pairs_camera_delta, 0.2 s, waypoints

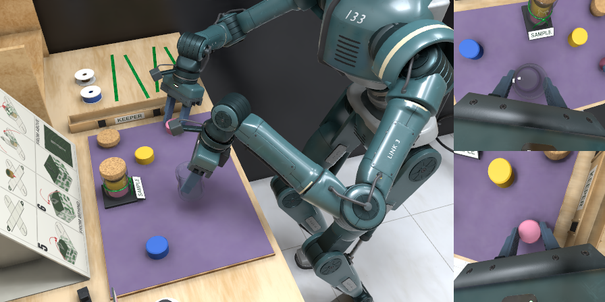R -138 -74 1289, -26 87 43, -70 -48 53, 42. L -80 56 1076, -43 62 66, 14 -67 73, 59. Base. Camera 1714, -3 -73 -68

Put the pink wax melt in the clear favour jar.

R: position x=+0 y=+0 z=+0 rotation rx=-0.1 ry=-0.1 rz=+0.0 grip=-4 | L: position x=-2 y=-33 z=+34 rotation rx=+0.5 ry=+2.0 rz=+2.2 grip=-4 | base forward=+0 left=+0 turn_left=+0.0
